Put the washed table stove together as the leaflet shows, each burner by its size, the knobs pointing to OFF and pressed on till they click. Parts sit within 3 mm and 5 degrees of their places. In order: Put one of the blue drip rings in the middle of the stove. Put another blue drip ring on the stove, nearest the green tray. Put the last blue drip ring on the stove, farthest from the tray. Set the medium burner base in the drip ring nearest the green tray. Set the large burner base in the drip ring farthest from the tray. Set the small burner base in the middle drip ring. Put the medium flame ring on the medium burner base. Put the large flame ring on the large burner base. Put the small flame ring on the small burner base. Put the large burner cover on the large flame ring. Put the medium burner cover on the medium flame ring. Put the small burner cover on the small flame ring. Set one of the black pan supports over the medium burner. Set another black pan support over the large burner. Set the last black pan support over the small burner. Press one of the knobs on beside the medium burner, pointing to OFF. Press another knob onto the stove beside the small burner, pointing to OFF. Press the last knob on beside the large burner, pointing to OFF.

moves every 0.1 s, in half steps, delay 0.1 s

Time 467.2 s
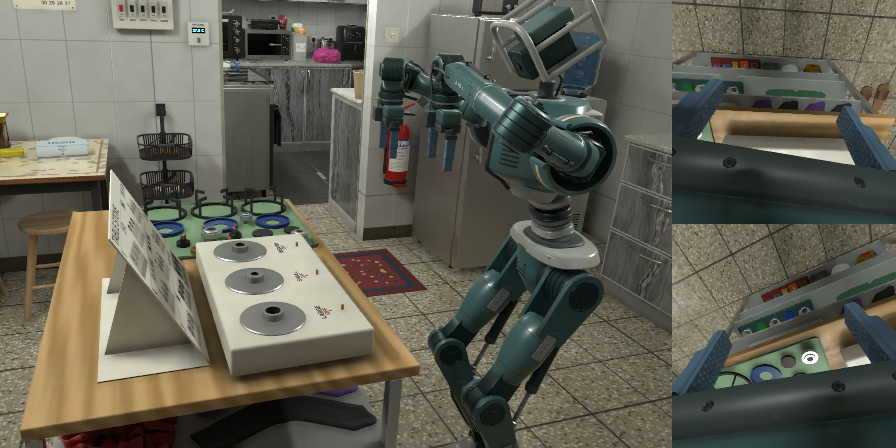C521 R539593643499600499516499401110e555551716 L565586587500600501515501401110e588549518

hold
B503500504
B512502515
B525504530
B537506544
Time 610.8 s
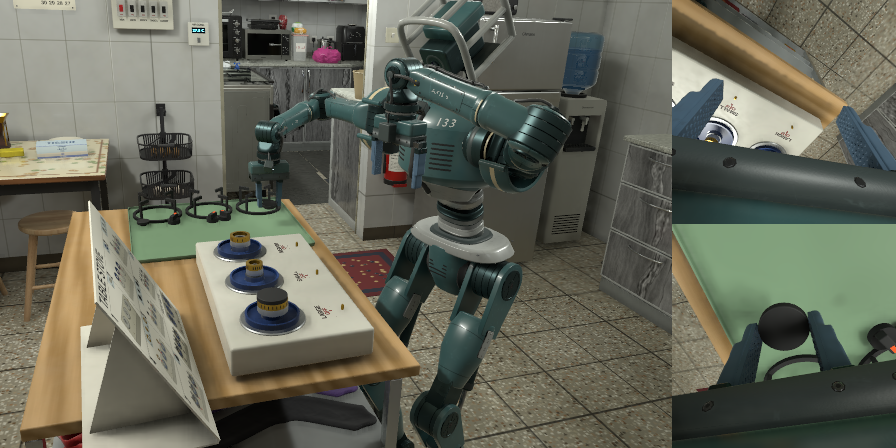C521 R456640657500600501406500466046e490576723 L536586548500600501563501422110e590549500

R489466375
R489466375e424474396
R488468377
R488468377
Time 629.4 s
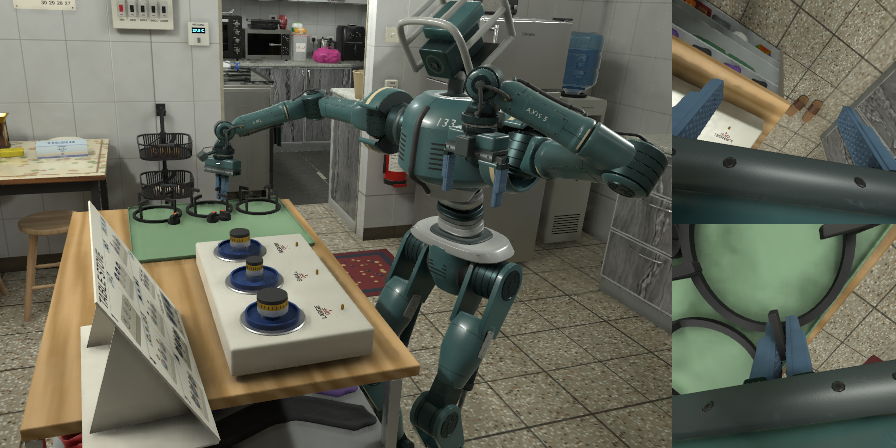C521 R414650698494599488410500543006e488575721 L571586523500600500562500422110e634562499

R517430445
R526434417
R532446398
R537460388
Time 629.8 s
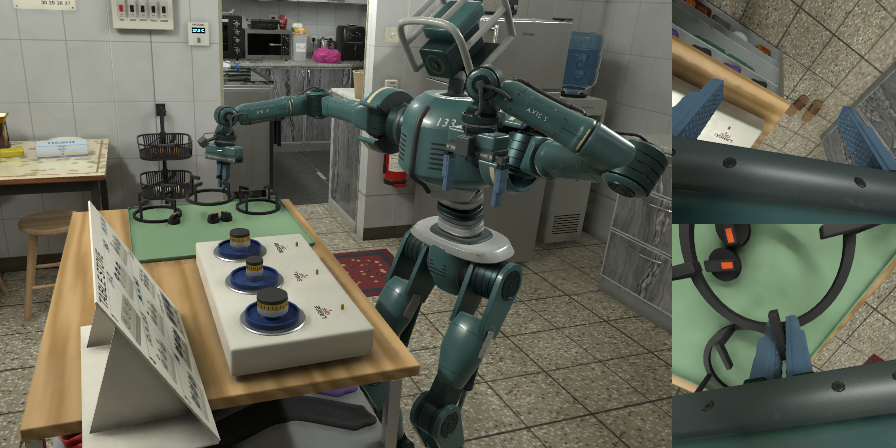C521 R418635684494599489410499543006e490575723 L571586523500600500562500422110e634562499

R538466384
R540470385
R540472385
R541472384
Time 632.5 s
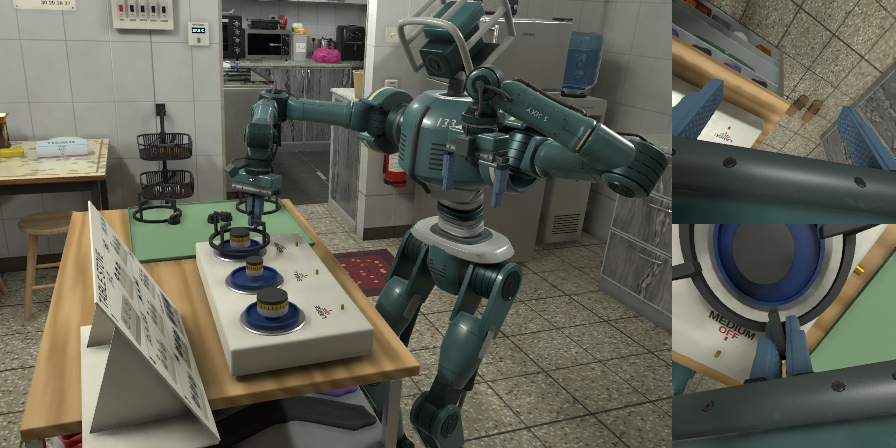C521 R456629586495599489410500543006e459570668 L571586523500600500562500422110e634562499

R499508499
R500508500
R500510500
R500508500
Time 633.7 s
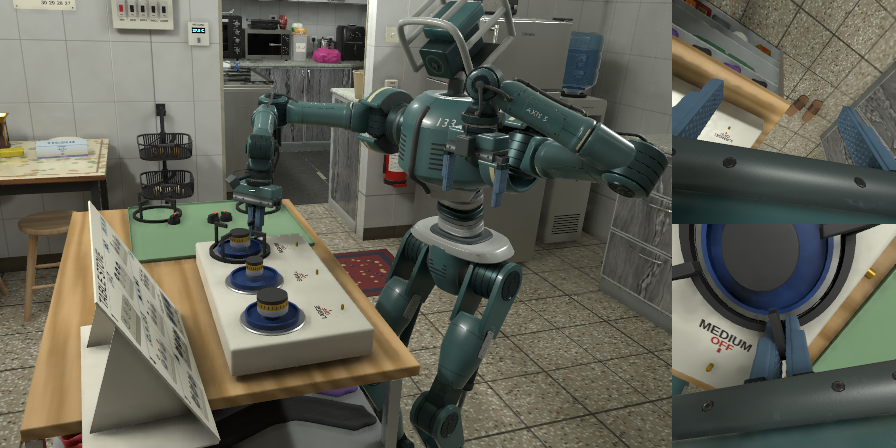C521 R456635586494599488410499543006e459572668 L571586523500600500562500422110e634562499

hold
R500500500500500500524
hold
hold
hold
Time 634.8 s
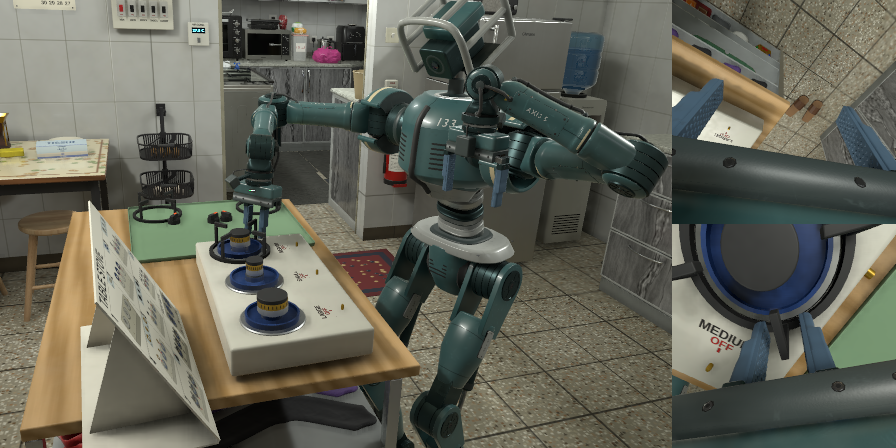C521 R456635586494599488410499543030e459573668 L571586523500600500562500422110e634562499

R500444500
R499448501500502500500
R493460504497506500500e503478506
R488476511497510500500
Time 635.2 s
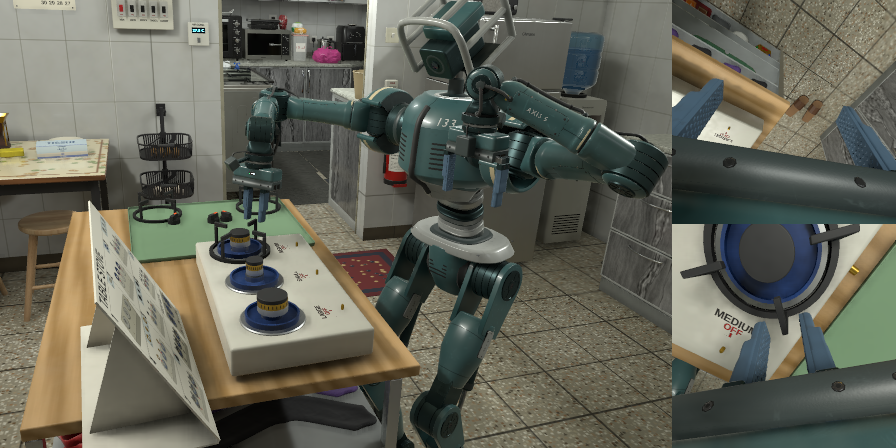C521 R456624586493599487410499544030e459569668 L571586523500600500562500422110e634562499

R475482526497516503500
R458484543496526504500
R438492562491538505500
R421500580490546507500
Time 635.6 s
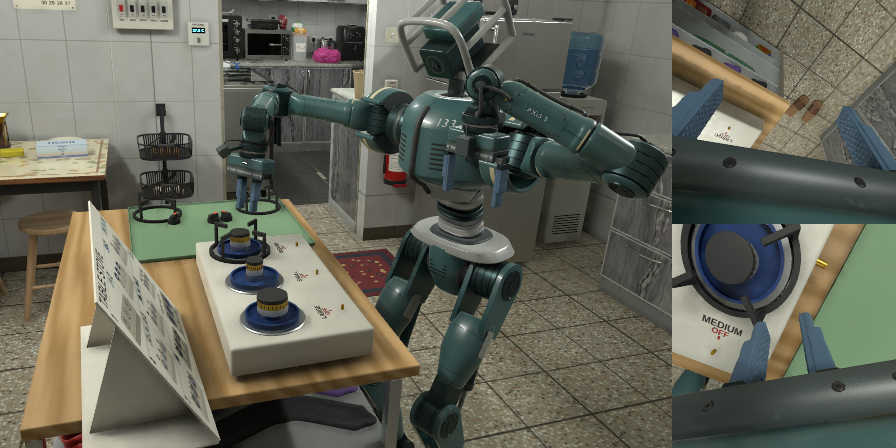C521 R448620593489598485418499558030e460567675 L571586523500600500562500422110e634562499

R414508590490550510500
R410512594491552511500
R408514598493554513500
R410514597494552514500e524506549
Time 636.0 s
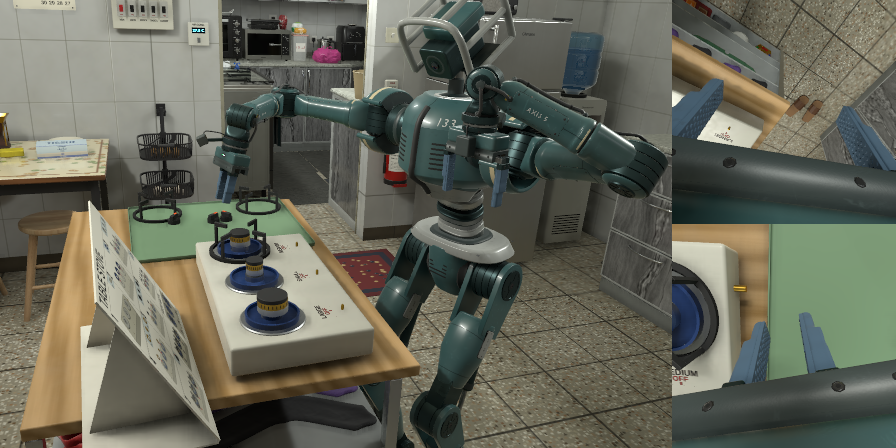C521 R429622613477596484446500584030e465570692 L571586523500600500562500422110e634562499

R407514599497554514500e522502540
R407514599497554514500
R408514598498554516500
R410514599498552516500
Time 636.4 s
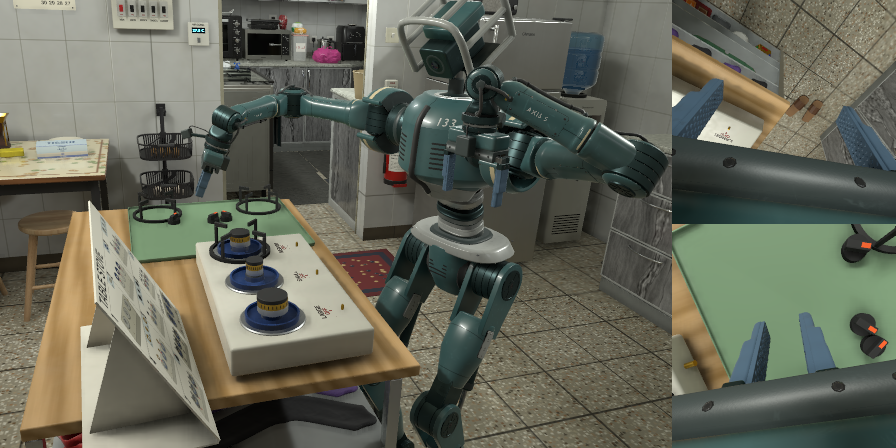C521 R409625635462592494484500599030e470571701 L571586523500600500562500422110e634562499

R410516599501552516500
R412520600504552516500
R423526587502548514500
R440532571503540511500
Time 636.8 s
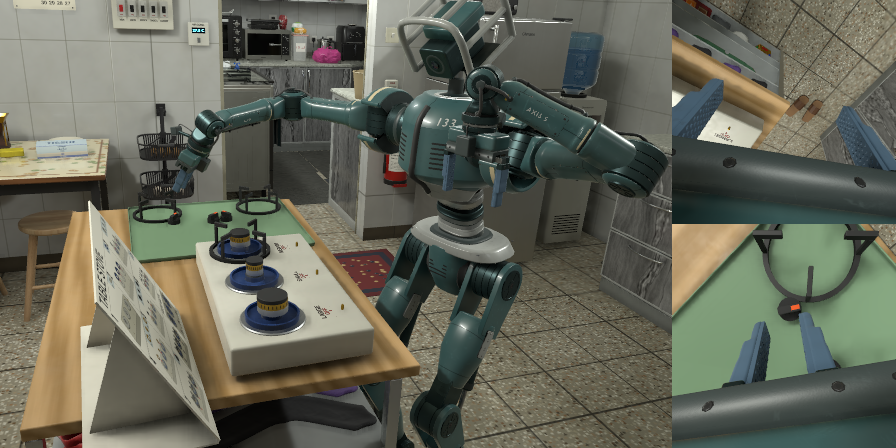C521 R390629656454588511522500598030e471573702 L571586523500600500562500422110e634562499

R461536546504528510500e486504480
R481534521503518506500
R494520503
hold
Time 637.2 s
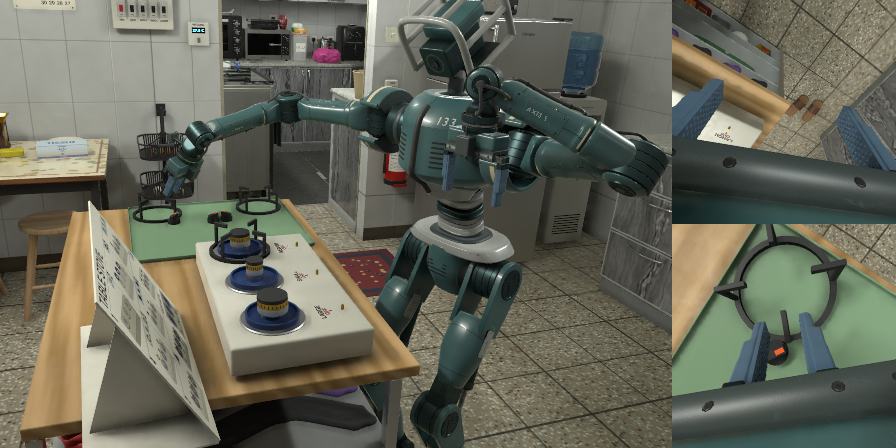C521 R383636665452585521541500591030e468575698 L571586523500600500562500422110e634561499

hold
R500500500
R500502500
R500512500501502501500
R500524497
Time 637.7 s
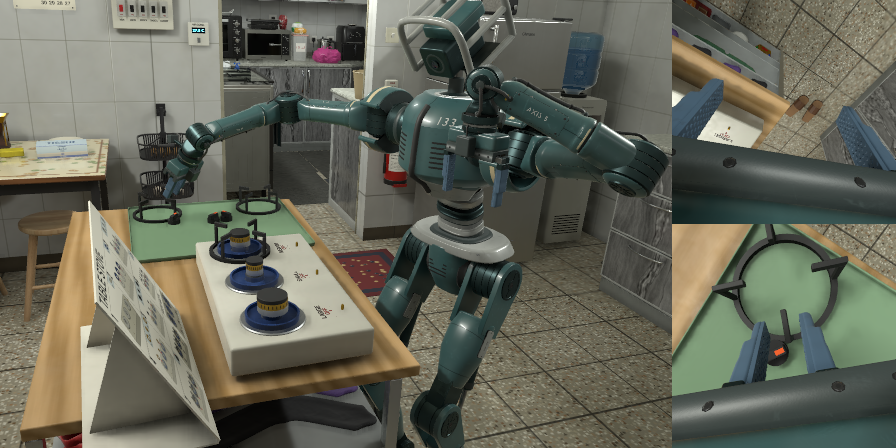C521 R383637665452585521540500591030e468575698 L571586523500600500562500422110e634562499

R500532497
R500534500
R500532500
R500532500
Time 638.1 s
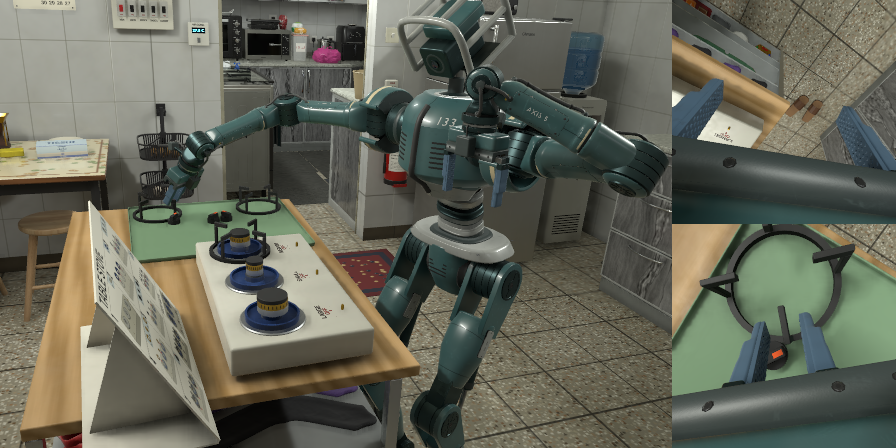C521 R383643664452585522541500591030e467577696 L571586523500600500562500422110e634562499

R500530500
R501526501
R500516500
hold
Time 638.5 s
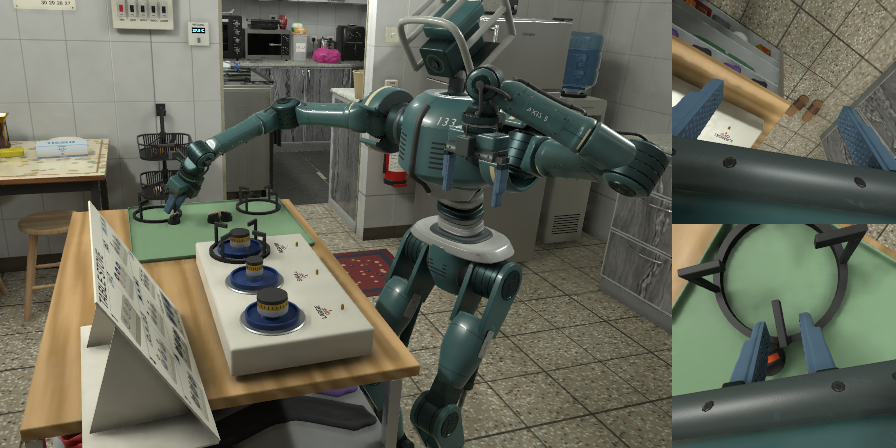C521 R383649664452585522541500591030e467579695 L571586523500600500562500422110e634562499

hold
R500500500500500500470
hold
hold
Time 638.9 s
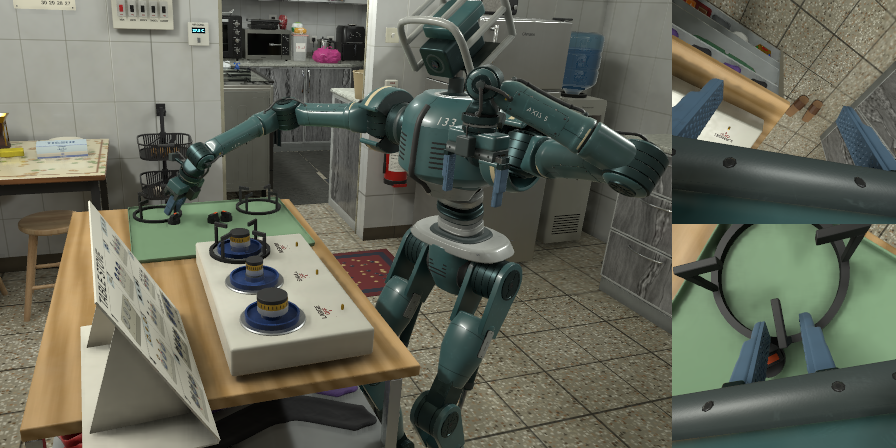C521 R383650664452585522541500591026e467579695 L571586523500600500562500422110e634562499

hold
hold
hold
hold
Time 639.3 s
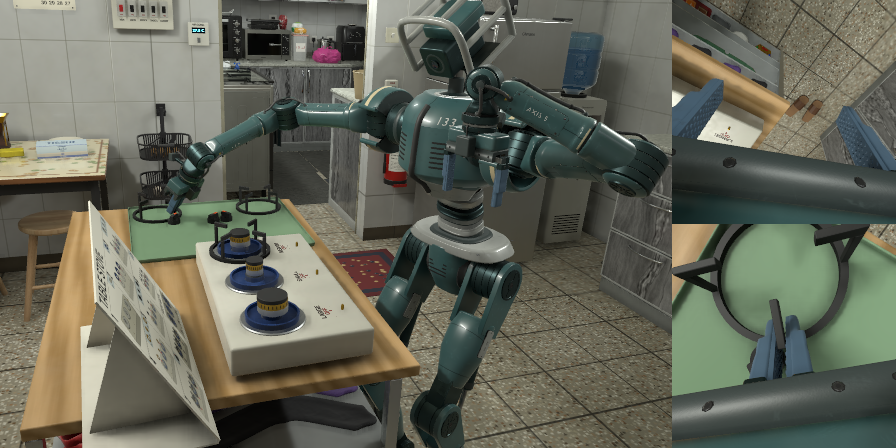C521 R383650664452585522542500591006e467579695 L571586523500600500562500422110e634562499

hold
R501480499501498499500
R504458493501494499500
R509432478501488501500
R519418462500482503500
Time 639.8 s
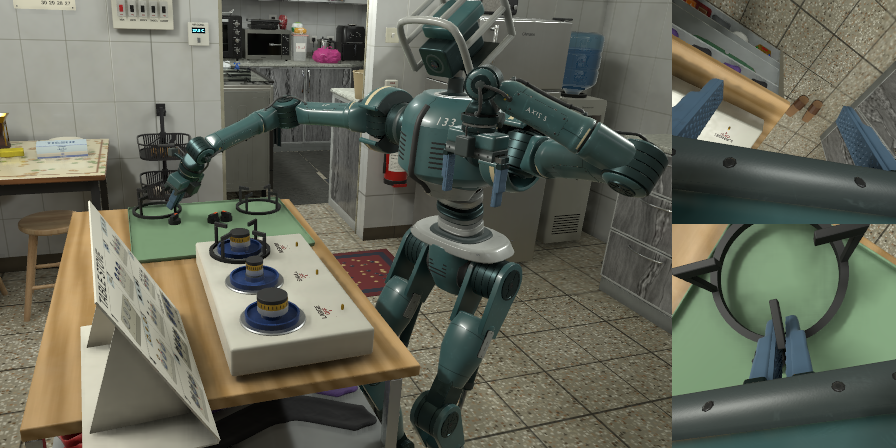C521 R383646664452585521539499592006e467578696 L570586523500600500562500422110e634562499

R534418437499476501500
R547428419500474500500
R558440404501472501500e499480496 Le500502500
R561450398501472501500e493480487
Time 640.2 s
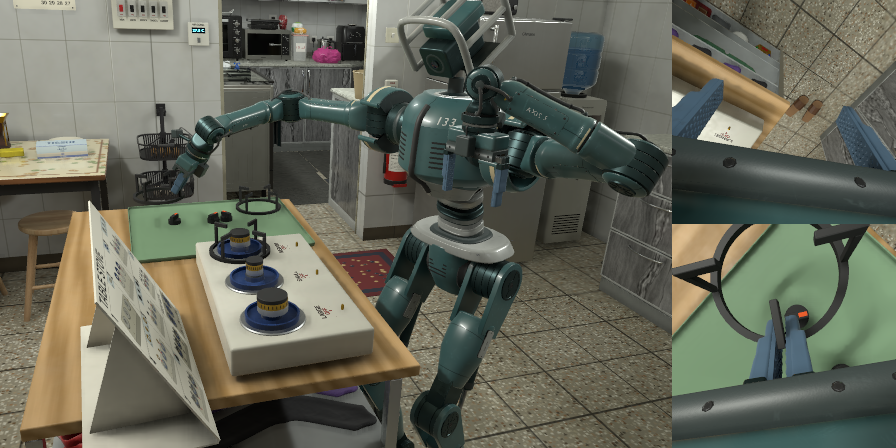C521 R392628649449585512521500598006e469574699 L571586523500600500562500422110e634562499

R562460394500472500500e489488480
R564466393500472500500e485486470
R565472391500470500500
R565474391499472501500
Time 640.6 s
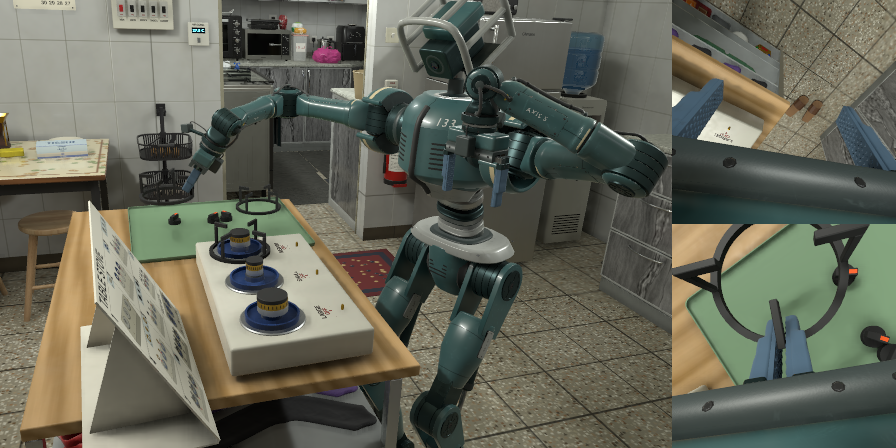C521 R406620626447585501500499600006e467570695 L571586523500600500562500422110e634562499

R568478391499472501500
R568480391500472500500
R565484394500472500500
R567486390499472501500e483484433
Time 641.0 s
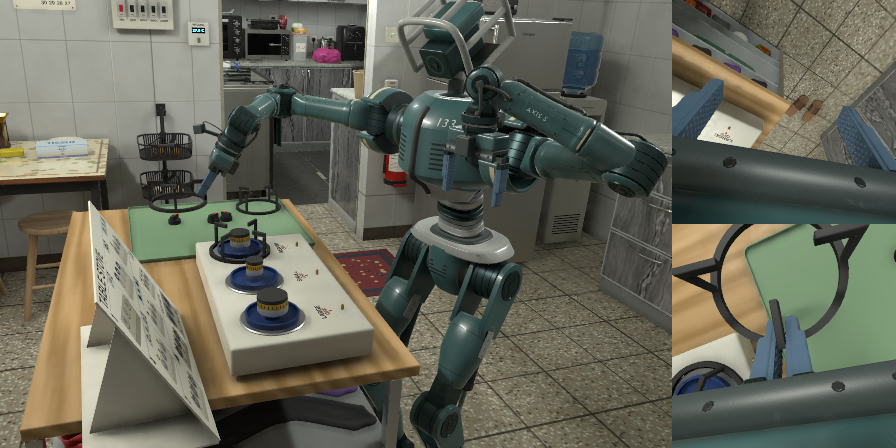C521 R420616603449585490479499598006e463568684 L571586523500600500562500422110e634562499

R568488391499472501500e486482427
R568486391499472501500e489488422
R568486391500472500500e494488418
R568486391500472500500
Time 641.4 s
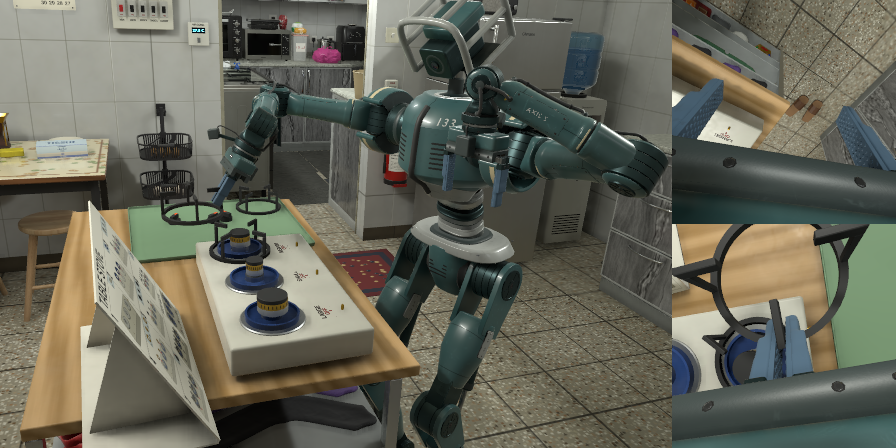C521 R435613579452585479459499591006e459566668 L571586523500600500562500422110e634562499

R568486391499470501500
R568488394499472501500
R569492393499472501500
R569494393499472501500
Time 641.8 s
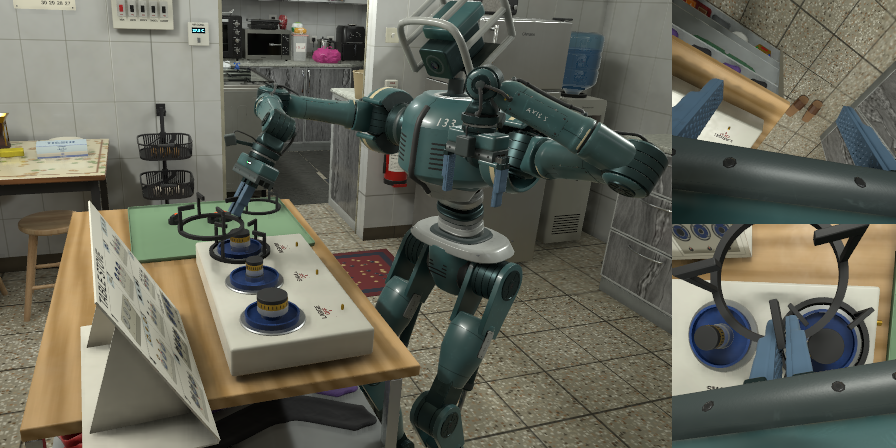C521 R450611556458586470441499580006e460564649 L571586523500600500562500422110e634562499

R569496393497472500500e526498412
R569500393497472500500e534498410
R569506393499472501500e539506413
R568512394499472501500e545512416
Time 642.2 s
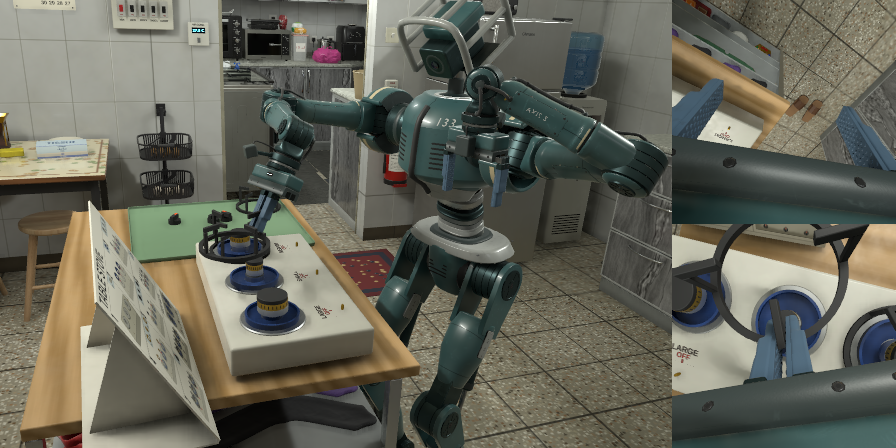C521 R465611532466586462425499566006e466564629 L571586523500600500562500422110e634562499

R566524396496472501500
R562536405496474501500
R547548428499478501500
R531554451499480501500
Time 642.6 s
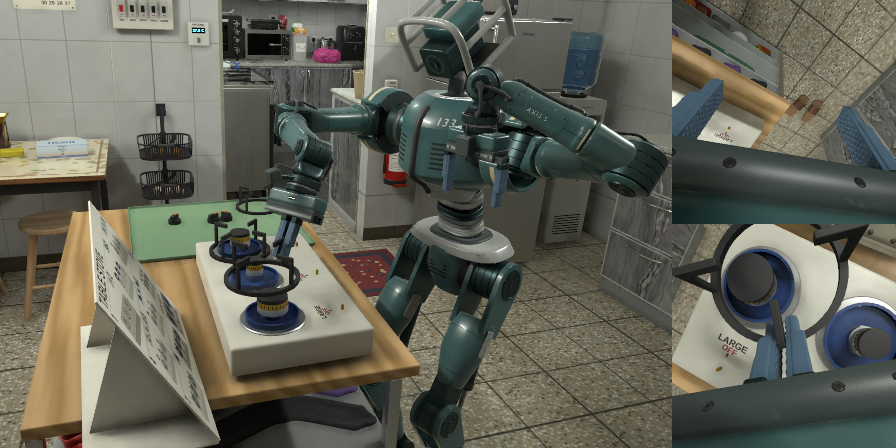C521 R480618511474586455413500549006e477568611 L571586523500600500562500422110e634562499

R513550476497486500500
R504538493
R500520500499498501500
hold
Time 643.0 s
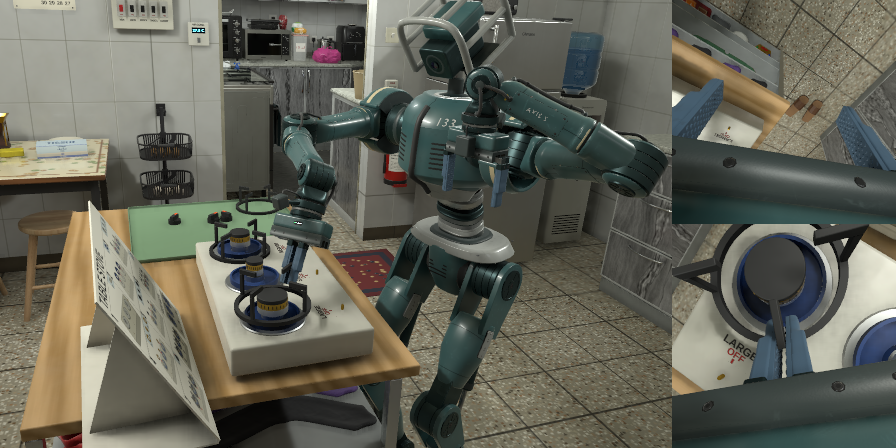C521 R483627506478586453409500542006e481575606 L571586523500600500562500422110e634562499

hold
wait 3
R499500501496500501500
R499504501494500503500
R499508501
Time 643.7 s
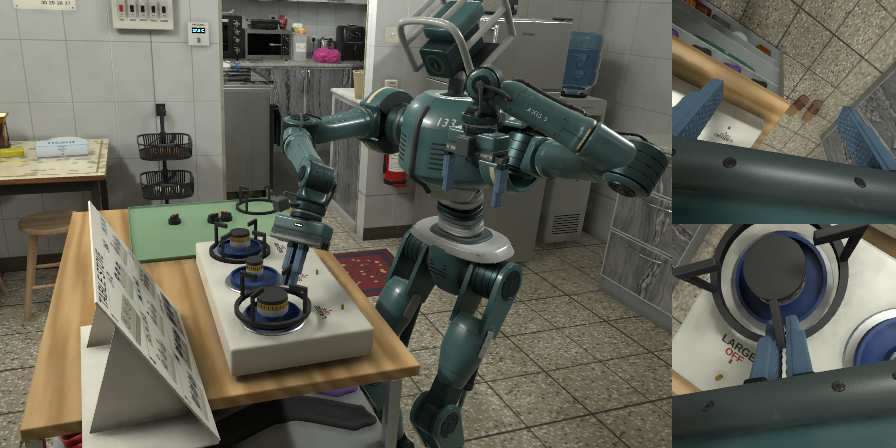C521 R483628506478585453409500542006e481576606 L571586523500600500562500422110e634562499

R500508500
R500510500
R500510500
R500510500
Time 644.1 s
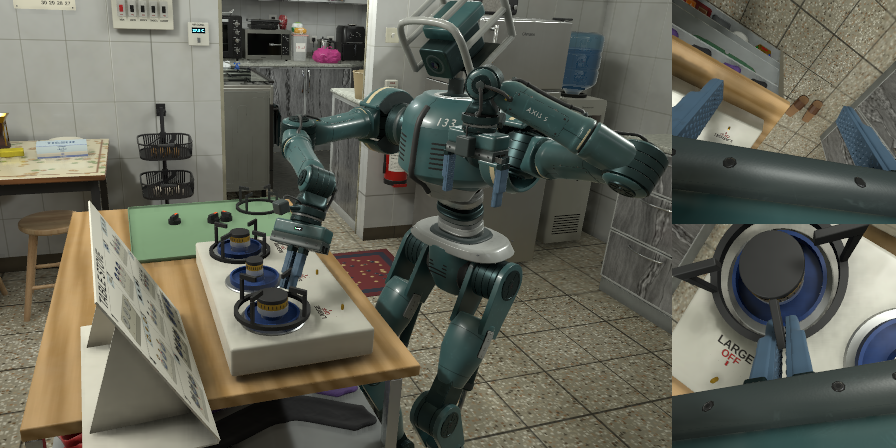C521 R483630506477585452409500542006e480577606 L571586523500600500562500422110e634562499

R500510500
R500508500
R500506500
R500504500
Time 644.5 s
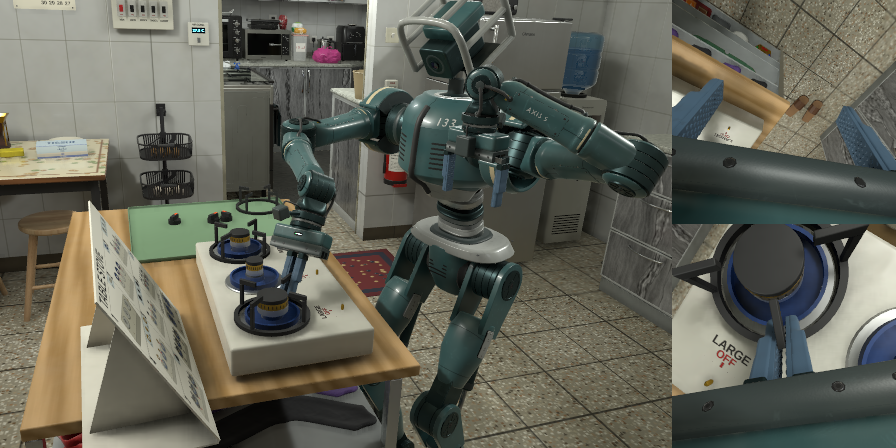C521 R483633506478585452409500542006e481578606 L571586523500600500562500422110e634562499

hold
hold
hold
R500498500500500500524
hold
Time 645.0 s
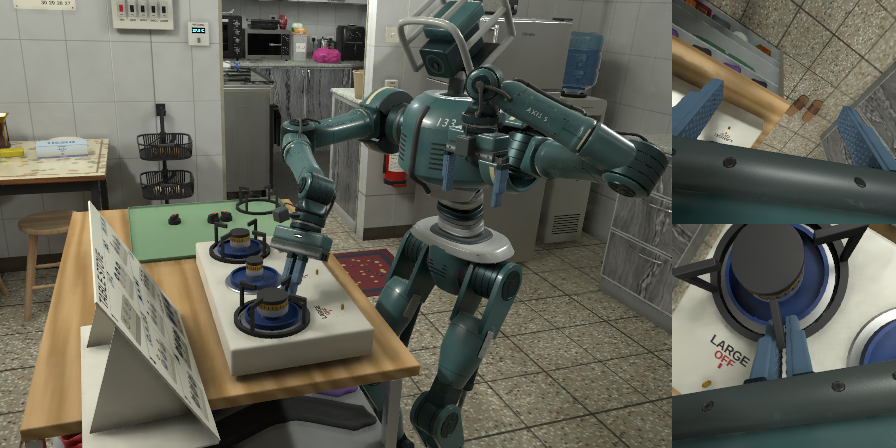C521 R483634506477585452409500542006e481579606 L571586523500600500562500422110e634562499

hold
hold
hold
hold
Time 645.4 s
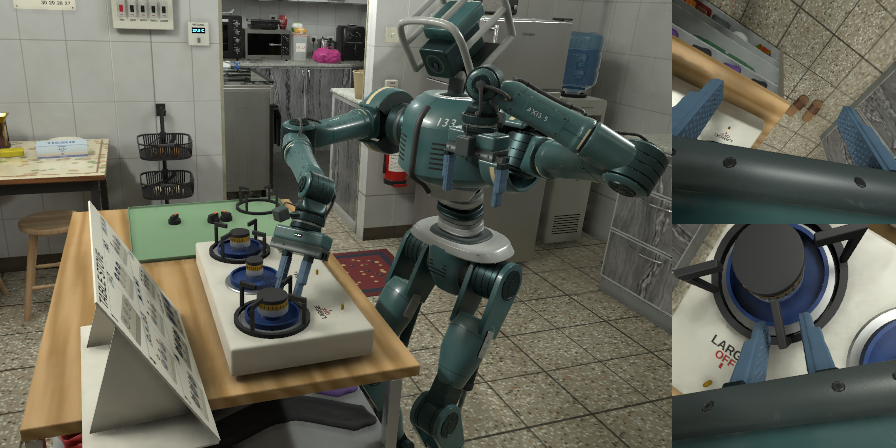C521 R483634506478585452409500542030e481578606 L571586523500600500562500422110e634562499

hold
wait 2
R500480500
R500458500
R500444500500498500500
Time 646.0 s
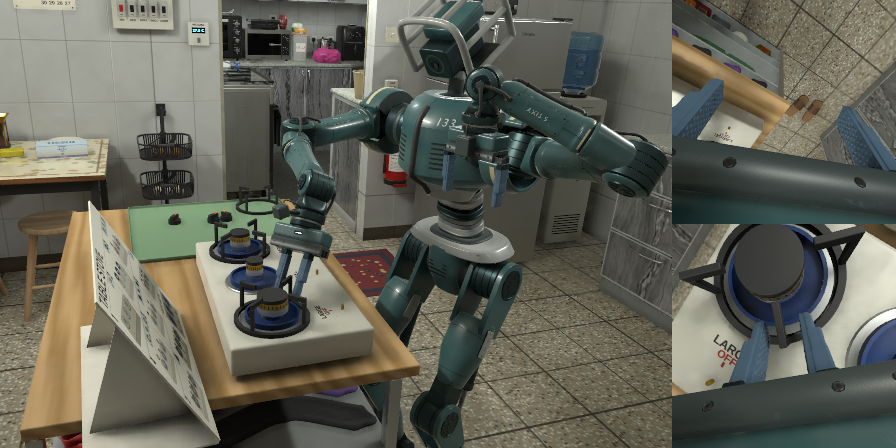C521 R482631506477585452409500542030e481578606 L571586523500600500562500422110e634562499

R500448503
R498458507500496500500
R498476516501494499500
R492482535501492499500
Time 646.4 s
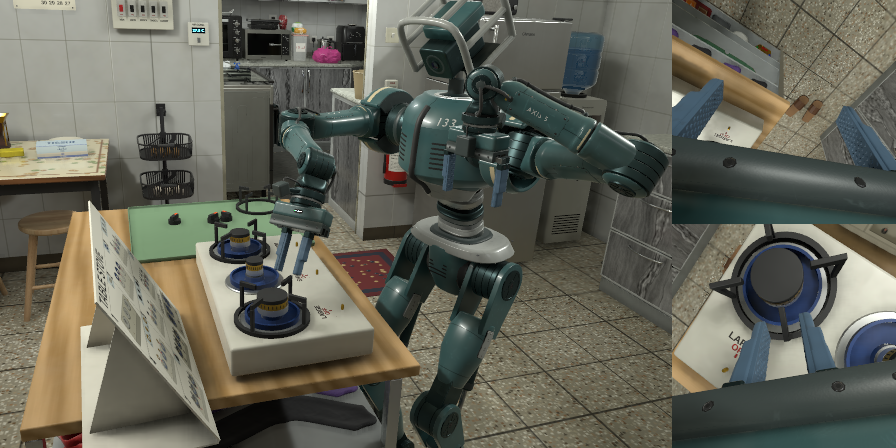C521 R482621507479585451408499539030e479572608 L571586523500600500562500422110e634562499

R490482559503486500500
R485486586504480499500
R482492608504476499500
R478498623506472497500
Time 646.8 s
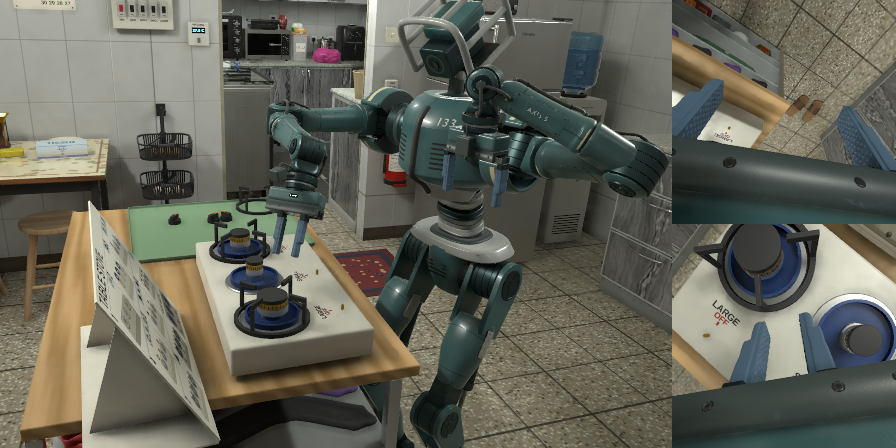C521 R480618522485586451404499528030e471570619 L571586523500600500562500422110e634562499

R478502628506472497500e453498625
R478506628506472497500e466496626
R478506631507470499500e477502630
R475506631507470499500
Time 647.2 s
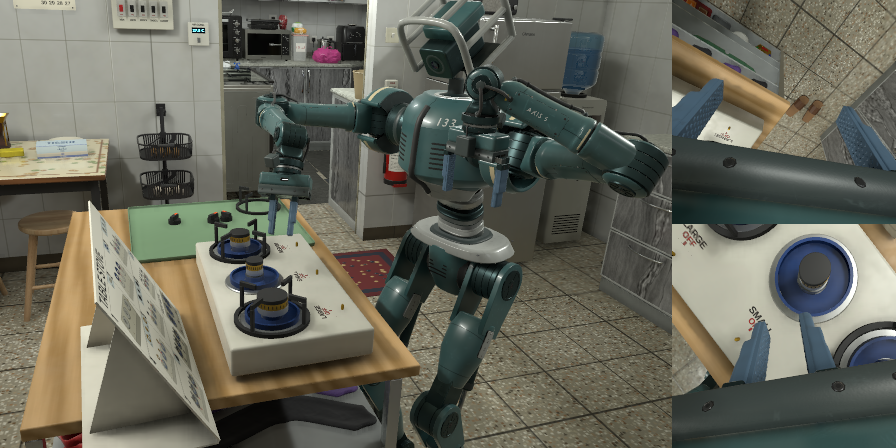C521 R475618550495588452400499508030e460570646 L571586523500600500562500422110e634562499

R474506629507470499500
R471508629507470499500
R470510631507470499500
R468510629506472500500
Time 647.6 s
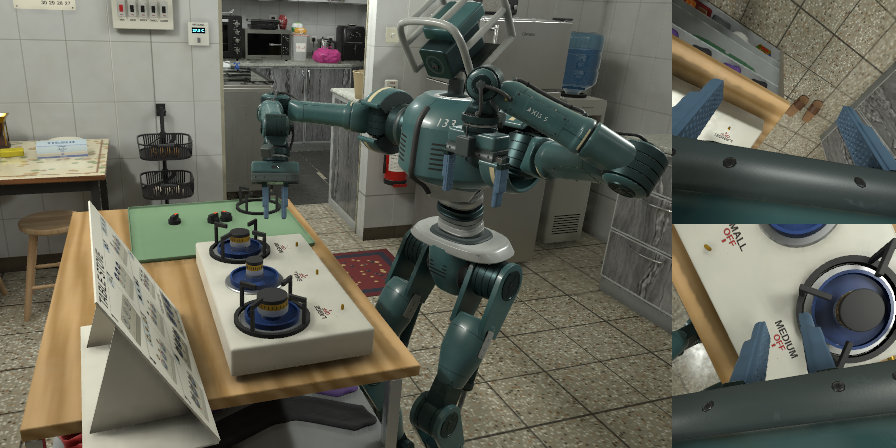C521 R470619574504589455401499489030e460572674 L571586523500600500562500422110e634562499

R467510628506470500500
R466510626506470500500
R463510626506472500500
R463510629506472500500
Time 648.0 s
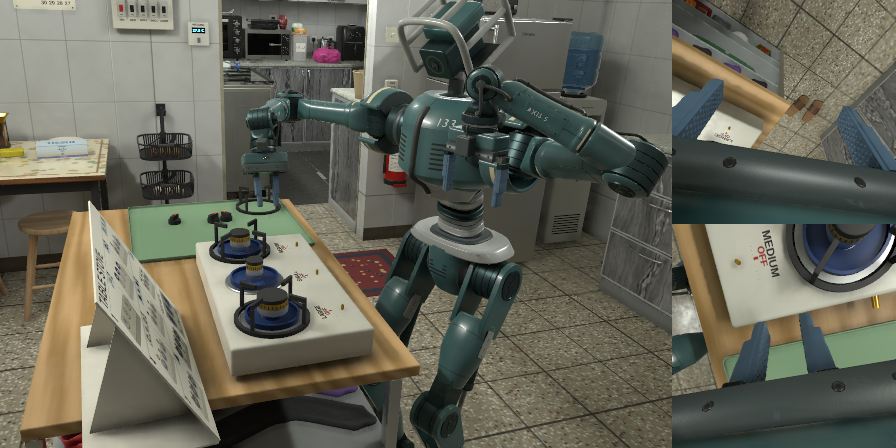C521 R462621601512591460405499468030e468574698 L571586523500600500562500422110e634562499

R461510628507470502500
R460510626507470502500
R457510626504472502500
R456512628504472502500
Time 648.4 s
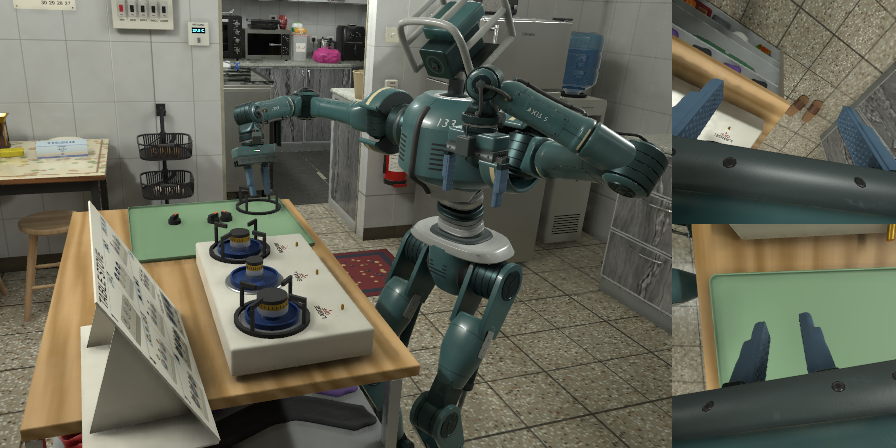C521 R453623632520593468416499446030e479575713 L571586523500600500562500422110e634562499

R457512626506470503500
R457510626506470503500
R457510626506472503500
R454512626504472504500
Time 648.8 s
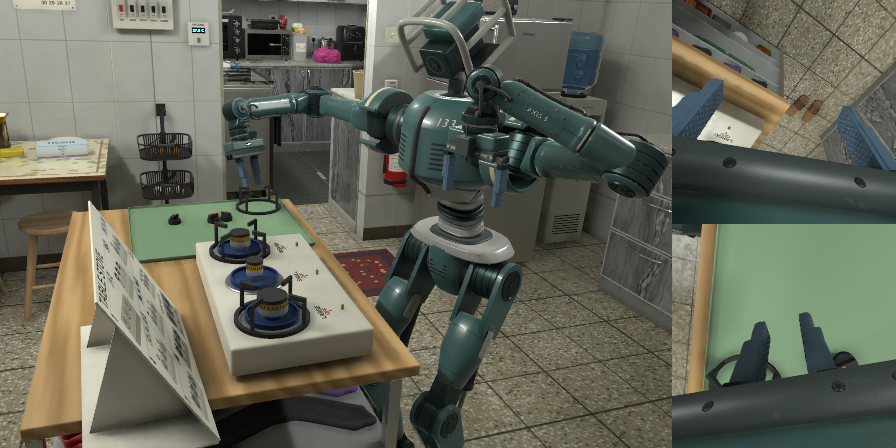C521 R444625660524594475430499429030e488574721 L571586523500600500562500422110e634562499

R456512625504472504500
R456514628504470504500
R456518622504472504500
R460526609504474504500
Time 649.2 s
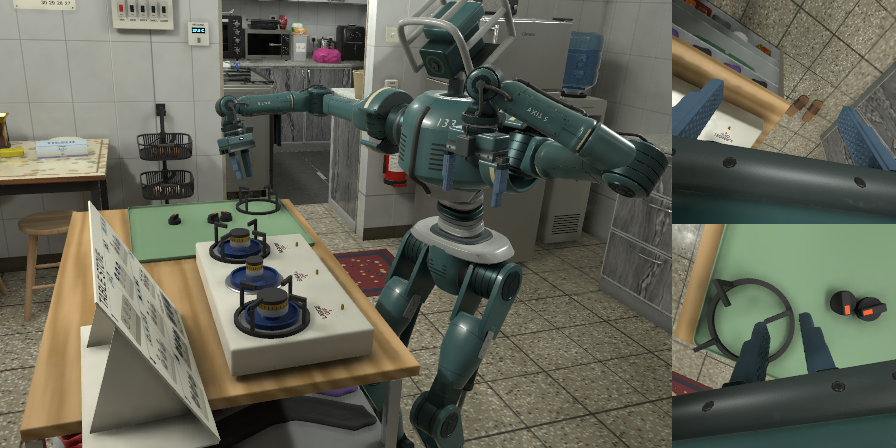C521 R434628687525595482446499416030e491573723 L571586523500600500562500422110e634562499

R468534585504478504500
R480538557506484503500
R488534528503492503500
R494522508501496501500
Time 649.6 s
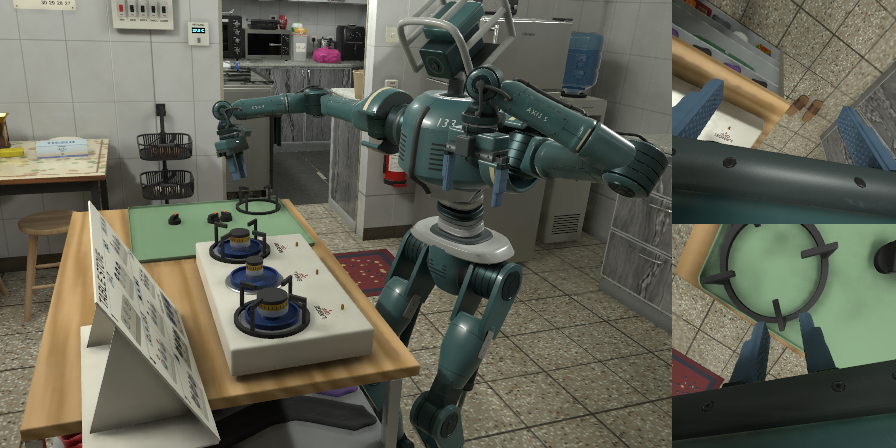C521 R429635703526596488459500409030e489574722 L571586523500600500562500422110e634562499

R497508503
hold
R500500500
R500502500
R504514502500502500500
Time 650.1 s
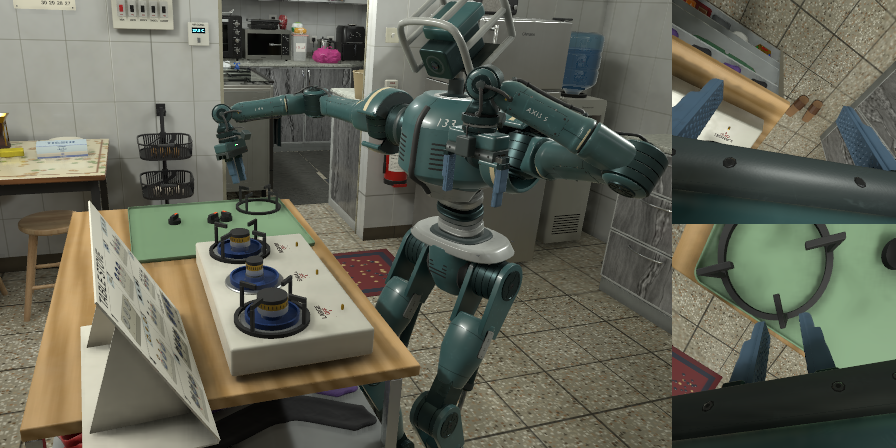C521 R428637704525596489460500408030e488574721 L571586523500600500562500422110e634562499

R507526504500504500500
R506532503
R501536501
R499536499
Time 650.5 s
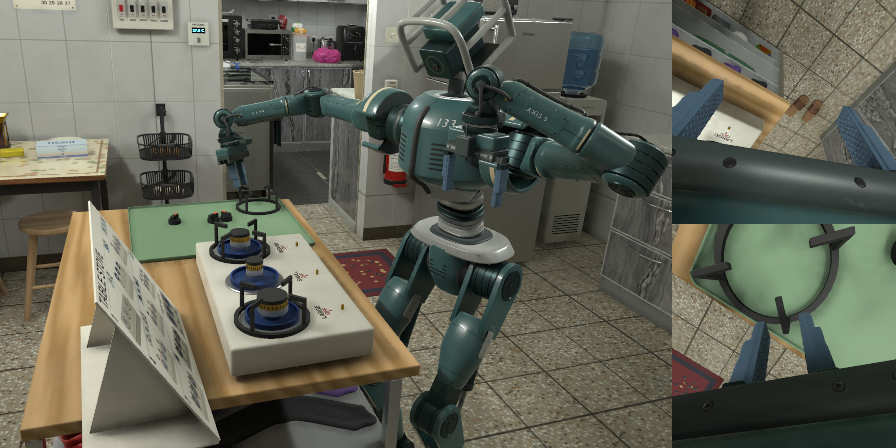C521 R429641704525596488458500409030e489574722 L571586523500600500562500422110e634562499

R499534499
R500532500
R500528500
R500518500
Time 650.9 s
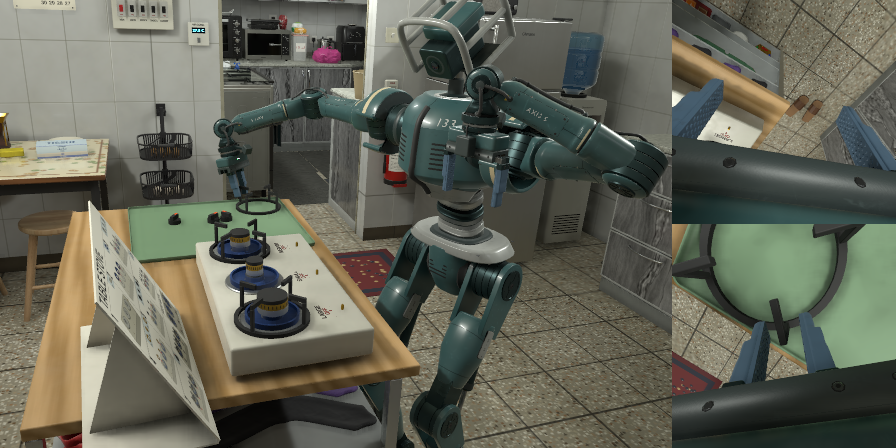C521 R429649704525596488458500409030e487575720 L571586523500600500562500422110e634562499

hold
hold
R500498500500500500470
hold
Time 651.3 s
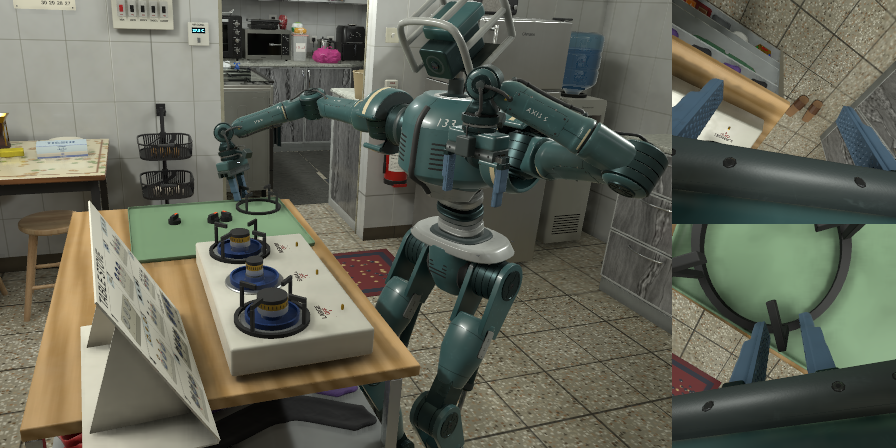C521 R429651704525596488458500409030e486575720 L571586523500600500562500422110e634562499

hold
hold
hold
hold
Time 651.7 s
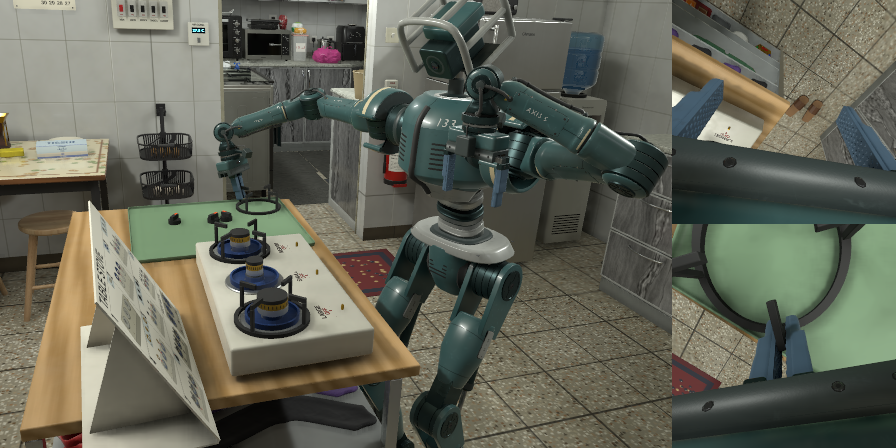C521 R429651704525596488458500409006e486575720 L571586523500600500562500422110e634562499

hold
hold
R501480499503504500500
R502456493503508500500
R505432473500514500500
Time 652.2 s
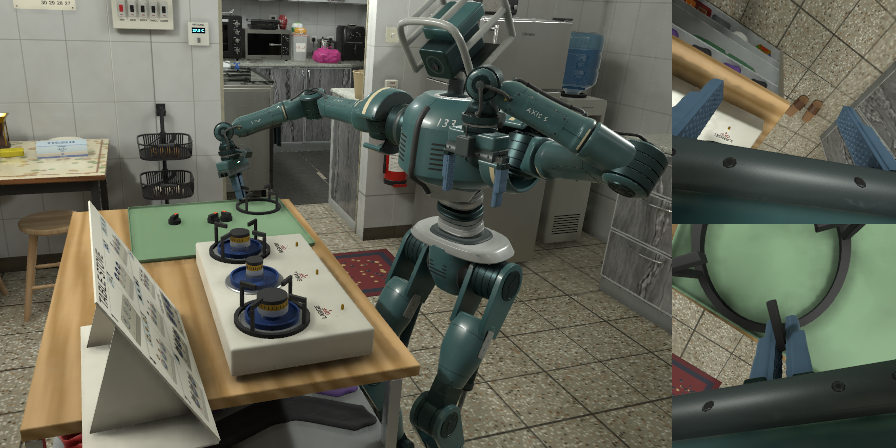C521 R429650704524596489457500410006e487575721 L571586523500600500562500422110e634562499

R511418451499522499500
R519420424499528499500
R525428402499532499500
R530442389499532499500
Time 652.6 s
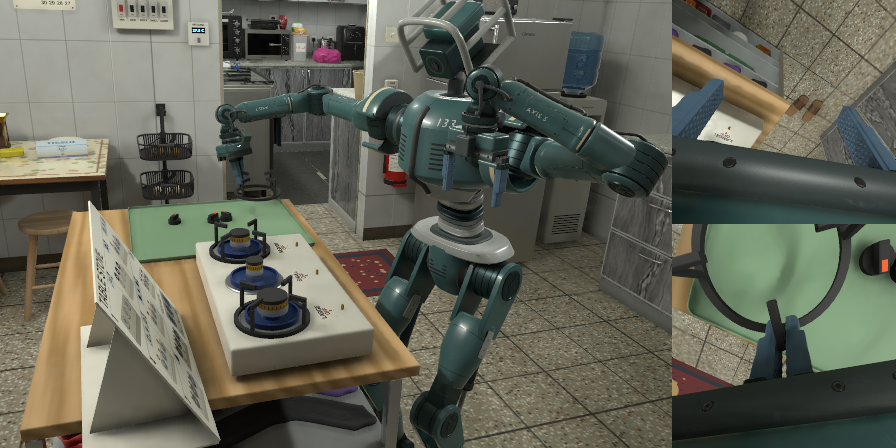C521 R431634694522596485444500417006e491572724 L571586523500600500562500422110e634562499

R531452382499532499500
R530460378499532499500
R532466376499532499500
R532472374499532499500
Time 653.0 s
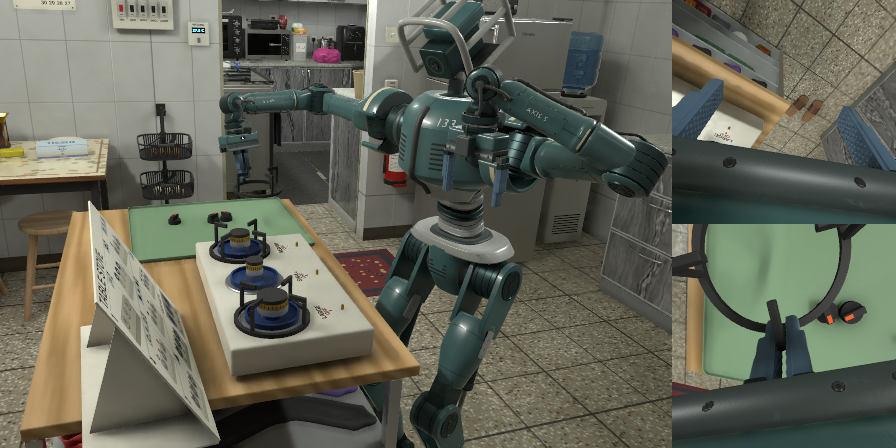C521 R438623669517597481425500434006e490572723 L571586523500600500562500422110e634562499

R532476374499532499500
R532478374497532500500
R532480374497532500500
R532482374499532499500e445504439 Le500502500
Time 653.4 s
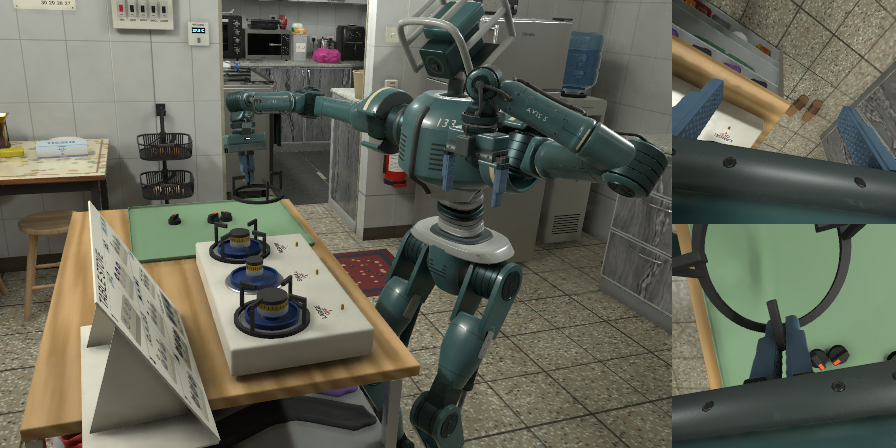C521 R445618642512597477411500454006e482574716 L571586523500600500562500422110e634562499

R532484374499532499500
R530484375497532500500
R532486376497532500500
R532486376497532500500
